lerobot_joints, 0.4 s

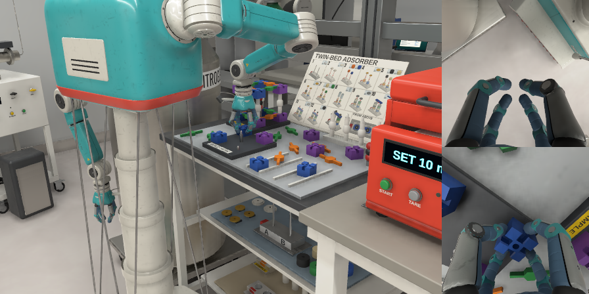R joints 72 36 -96 99 -106 64 -74, 391 -123 906, 0 1 -100, 92 -40 -1, 34, tips 0 -23 122, 24 0 122, 0 24 122, -24 0 122. L joints 6 30 -89 51 -163 21 -15, 82 341 532, 0 0 -100, 0 -100 0, 20, tips 0 17 123, 17 0 123, 0 -17 123, -17 0 123. Torso joints 589. Base. Camera -755 -1005 1361, 71 62 -34, 64 -76 -4
{"right_j1.pos": 72.3, "right_j2.pos": 35.8, "right_j3.pos": -95.6, "right_j4.pos": 99.3, "right_j5.pos": -106.2, "right_j6.pos": 64.4, "right_j7.pos": -74.3, "right_grip.pos": 27, "right_thumb_x.pos": 0.0, "right_thumb_y.pos": -23.3, "right_thumb_z.pos": 121.6, "right_index_x.pos": 24.2, "right_index_y.pos": 0.0, "right_index_z.pos": 121.7, "right_middle_x.pos": 0.0, "right_middle_y.pos": 24.5, "right_middle_z.pos": 121.7, "right_ring_x.pos": -23.6, "right_ring_y.pos": 0.0, "right_ring_z.pos": 121.7, "left_j1.pos": 5.8, "left_j2.pos": 30.4, "left_j3.pos": -88.9, "left_j4.pos": 50.8, "left_j5.pos": -163.2, "left_j6.pos": 21.3, "left_j7.pos": -15.0, "left_grip.pos": 16, "left_thumb_x.pos": 0.0, "left_thumb_y.pos": 16.8, "left_thumb_z.pos": 123.1, "left_index_x.pos": 16.8, "left_index_y.pos": 0.0, "left_index_z.pos": 123.2, "left_middle_x.pos": 0.0, "left_middle_y.pos": -16.5, "left_middle_z.pos": 123.2, "left_ring_x.pos": -16.8, "left_ring_y.pos": 0.0, "left_ring_z.pos": 123.2, "t1.pos": 588.9, "forward.pos": 0.0, "left.pos": 0.0, "turn_left.pos": 0.0}

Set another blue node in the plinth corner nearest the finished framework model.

{"right_j1.pos": 73.3, "right_j2.pos": 36.6, "right_j3.pos": -95.1, "right_j4.pos": 100.8, "right_j5.pos": -105.3, "right_j6.pos": 65.3, "right_j7.pos": -74.0, "right_grip.pos": 34, "right_thumb_x.pos": 0.0, "right_thumb_y.pos": -28.3, "right_thumb_z.pos": 122.1, "right_index_x.pos": 29.1, "right_index_y.pos": 0.0, "right_index_z.pos": 122.3, "right_middle_x.pos": 0.0, "right_middle_y.pos": 29.0, "right_middle_z.pos": 122.2, "right_ring_x.pos": -28.1, "right_ring_y.pos": 0.0, "right_ring_z.pos": 122.2, "left_j1.pos": 5.8, "left_j2.pos": 30.4, "left_j3.pos": -88.9, "left_j4.pos": 50.9, "left_j5.pos": -163.2, "left_j6.pos": 21.3, "left_j7.pos": -15.0, "left_grip.pos": 16, "left_thumb_x.pos": 0.0, "left_thumb_y.pos": 16.9, "left_thumb_z.pos": 123.1, "left_index_x.pos": 17.1, "left_index_y.pos": 0.0, "left_index_z.pos": 123.3, "left_middle_x.pos": 0.0, "left_middle_y.pos": -16.4, "left_middle_z.pos": 123.5, "left_ring_x.pos": -17.1, "left_ring_y.pos": 0.0, "left_ring_z.pos": 123.3, "t1.pos": 588.8, "forward.pos": -0.1, "left.pos": 0.0, "turn_left.pos": 0.0}
